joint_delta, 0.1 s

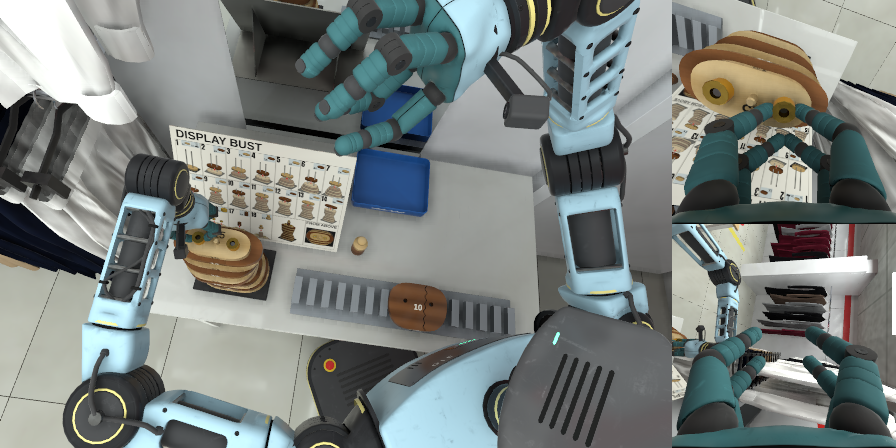R joints 115 2 -39 62 117 -73 -13, 365 142 767, -12 96 -25, -2 25 97, 44, tips 19 -30 131, 19 30 131, -19 30 131, -19 -30 131. L joints 90 61 -80 91 90 -100 -73, 505 334 272, 0 -1 -100, 24 97 -1, 17, tips 18 17 130, 19 -17 131, -19 -5 127, -19 6 127. Torso joints 730. Base. Camera 203 226 1006, 28 -20 -94, -35 -93 9

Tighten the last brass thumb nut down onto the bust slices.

R498501500503500501501501i500500500m500501500r500499500 L505499493524504499151485t500486494i500523490m500510495r500490495 B500500500
